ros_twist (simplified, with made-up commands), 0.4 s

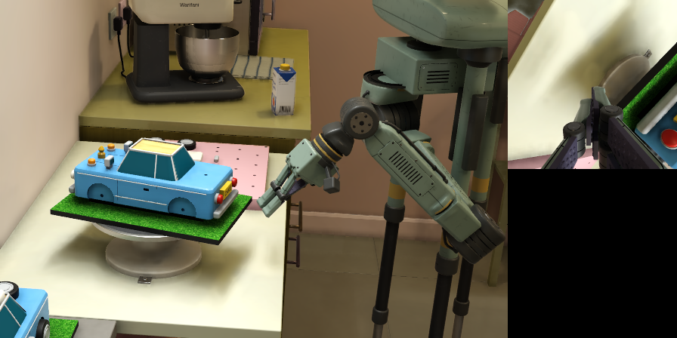R 590 246 963, 64 -15 -75, 75 33 57, 0. Base. Camera 1088 1668 1662, -29 -88 -38, -96 29 5

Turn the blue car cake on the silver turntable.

twist: {linear: {x: 0.002, y: -0.001, z: -0.003}, angular: {x: -0.01, y: 0.03, z: 0.01}}
gripper: {position: 0.000}
cmd_vel: {linear: {x: 0.000, y: 0.000}, angular: {z: 0.000}}
